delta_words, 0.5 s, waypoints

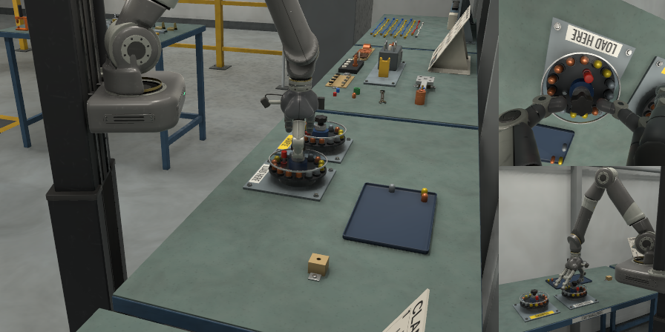R 132 571 1393, 1 100 3, 10 -3 99, 47, tips 0 -37 157, 30 124 157, 0 34 160, -30 124 157. Base. Camera 666, 0 41 91, 100 0 0

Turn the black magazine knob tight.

R right 0 ccw 52 open 1t500500500i500500500m500500500r500500501 B500500500
